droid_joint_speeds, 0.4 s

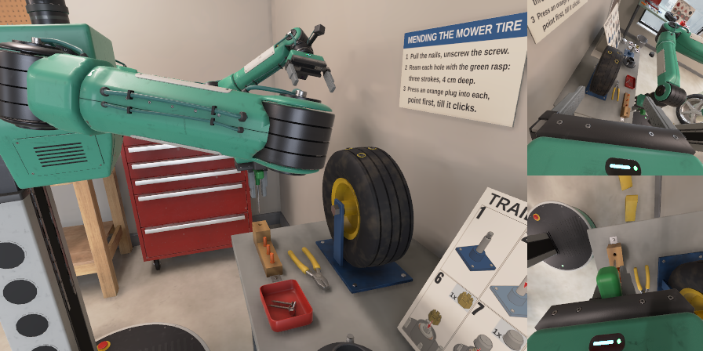R joints 77 30 -92 116 -104 87 0, 464 -66 160, -1 1 -100, 100 -7 -1, 19. L joints 74 23 -48 75 -72 84 -33, 678 27 423, -12 -80 -58, -97 -2 23, 110. Torso joints 634. Base. Camera 254 -846 483, 27 91 -32, 95 -30 -6

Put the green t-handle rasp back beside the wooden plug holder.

[-0.11, -0.02, -0.08, -0.06, -0.15, -0.09, -0.02, 1.00, 0.00, 0.00, 0.00, 0.00, 0.00, 0.00, 0.00, 0.00, 0.000, 0.000, 0.000, 0.000]
